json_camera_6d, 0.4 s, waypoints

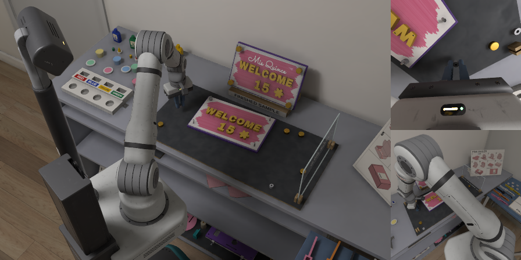R -65 -110 2019, 4 67 74, -89 36 -27, 13. Base. Camera 1487, -5 -67 -74
{"arm": {"position": [-0.065, -0.110, 2.019], "rotation": [0.449, 0.651, -0.613, -0.893, 0.361, -0.270], "gripper": 0.013}, "base": [0.000, 0.000, 0.000]}

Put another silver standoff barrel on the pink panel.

{"arm": {"position": [-0.021, -0.082, 1.960], "rotation": [0.448, 0.651, -0.613, -0.893, 0.360, -0.271], "gripper": 0.008}, "base": [0.000, 0.000, 0.000]}
